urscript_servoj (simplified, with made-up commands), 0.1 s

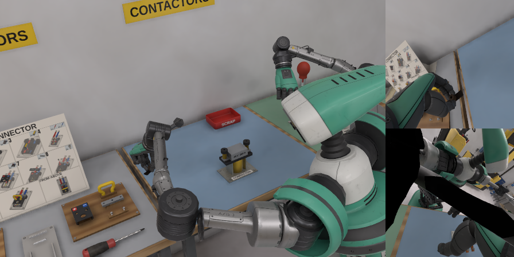R joints 147 71 -104 98 -34 115 92, 396 -300 222, 0 0 -100, -67 74 0, 72, tips 15 3 124, 23 90 126, 6 91 125, -10 40 66, -21 39 59. L joints 123 45 -95 88 77 -68 43, 675 180 122, 0 -1 -100, -100 7 0, 6, tips 15 -36 124, 23 -59 125, 6 -55 125, -10 -43 56, -22 -42 51. Torso joints 119. Base. Camera -177 848 896, 59 -63 -51, -76 -64 -9
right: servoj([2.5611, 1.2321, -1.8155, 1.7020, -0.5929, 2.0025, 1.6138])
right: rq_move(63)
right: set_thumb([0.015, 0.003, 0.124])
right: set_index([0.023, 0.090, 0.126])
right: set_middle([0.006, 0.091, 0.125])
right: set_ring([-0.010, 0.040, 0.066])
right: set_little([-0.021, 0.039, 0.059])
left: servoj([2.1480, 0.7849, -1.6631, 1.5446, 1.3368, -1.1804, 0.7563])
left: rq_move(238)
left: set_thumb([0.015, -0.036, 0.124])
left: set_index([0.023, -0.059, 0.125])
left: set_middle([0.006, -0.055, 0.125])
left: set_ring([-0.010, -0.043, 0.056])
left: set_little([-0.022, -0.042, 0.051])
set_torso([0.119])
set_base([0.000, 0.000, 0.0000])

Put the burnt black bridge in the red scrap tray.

right: servoj([2.5619, 1.2350, -1.8151, 1.7035, -0.5927, 2.0028, 1.6136])
left: servoj([2.1493, 0.7840, -1.6632, 1.5461, 1.3358, -1.1827, 0.7580])
left: rq_move(255)
left: set_thumb([0.017, -0.047, 0.120])
left: set_index([0.022, -0.050, 0.122])
left: set_middle([0.006, -0.053, 0.124])
left: set_ring([-0.010, -0.044, 0.055])
left: set_little([-0.021, -0.042, 0.051])
set_base([0.003, -0.004, -0.0877])
